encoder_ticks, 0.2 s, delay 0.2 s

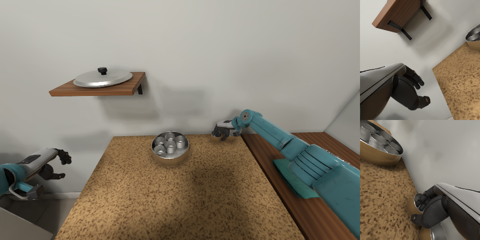R joints 75 27 -60 41 83 -50 -33, 704 -263 821, 3 2 -100, 83 56 4, 20, tips 15 29 124, 22 65 126, 5 64 126. L joints 54 97 -62 137 23 -49 80, 459 388 932, 30 4 -95, -95 -12 -30, 31, tips 15 -24 124, 21 -70 126, 4 -70 125. Torso joints 254. Base. Head -3 35. Camera 178 -4 1325, 81 -4 -58, -5 -100 0
2905,2356,1371,2510,2987,1476,1668,20,15,29,124,22,65,126,5,64,126,2659,3146,1341,3603,2315,1494,2955,31,15,-24,124,21,-70,126,4,-70,125,254,0,0,2048,2016,2451

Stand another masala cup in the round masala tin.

2906,2356,1370,2510,2986,1475,1669,8,15,36,125,22,57,126,5,57,126,2659,3146,1341,3603,2314,1495,2955,31,15,-24,124,21,-69,126,4,-69,125,254,0,0,2048,2017,2450
